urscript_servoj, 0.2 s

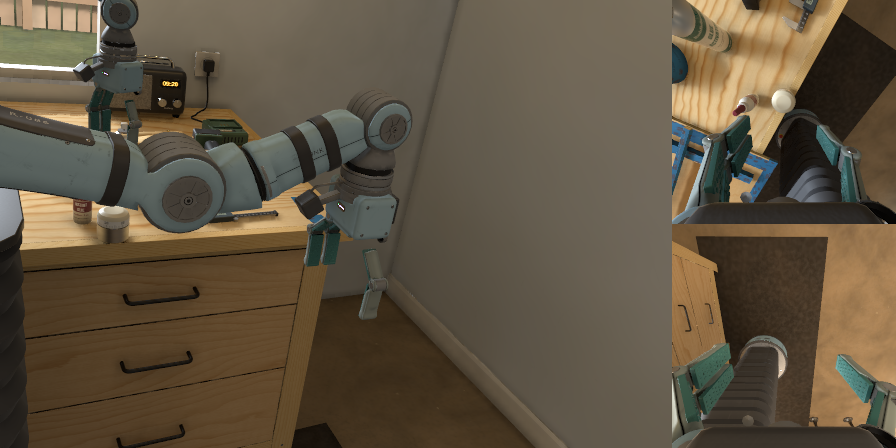R joints 69 0 45 0 -114 0, 553 -213 230, 0 0 -100, 0 -100 0, 120. L joints -41 140 101 132 -41 39, 381 388 221, 0 0 -100, 47 -88 0, 82. Torso joints 481. Camera 147 -804 650, 49 77 -42, 87 -46 18
servoj([1.2020, 0.0006, 0.7914, 0.0004, -1.9948, 0.0003]) # right
rq_move(0) # right
servoj([-0.7138, 2.4451, 1.7640, 2.3107, -0.7158, 0.6759]) # left
rq_move(81) # left
set_torso([0.481])

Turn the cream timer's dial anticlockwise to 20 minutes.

servoj([1.2064, 0.0008, 0.7964, 0.0004, -2.0038, 0.0000]) # right
servoj([-0.7052, 2.4449, 1.7649, 2.3120, -0.7249, 0.6750]) # left
set_torso([0.455])
